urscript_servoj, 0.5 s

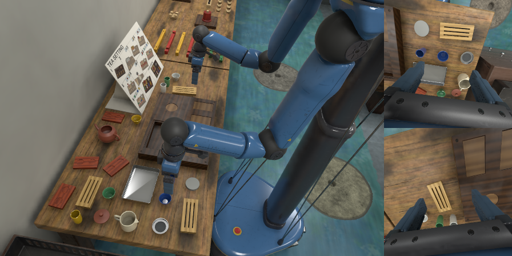R joints 13 4 99 0 -103 -13, 450 -301 152, 0 0 -100, 0 100 0, 94. L joints 20 4 110 0 -114 -20, 424 340 211, 0 0 -100, 0 100 0, 94. Torso joints 817. Base. Camera 329 829 985, 7 -68 -73, -98 -18 8
servoj([0.2276, 0.0641, 1.7326, 0.0009, -1.7942, -0.2287]) # right
rq_move(0) # right
servoj([0.3482, 0.0617, 1.9228, 0.0003, -1.9846, -0.3479]) # left
rq_move(0) # left
set_torso([0.817])
set_base([0.000, 0.000, 0.0000])

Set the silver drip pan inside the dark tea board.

servoj([0.2252, 0.0609, 1.7393, 0.0002, -1.7979, -0.2265]) # right
servoj([0.3530, 0.0574, 1.9296, 0.0020, -1.9856, -0.3519]) # left
set_base([0.035, -0.016, 0.0373])
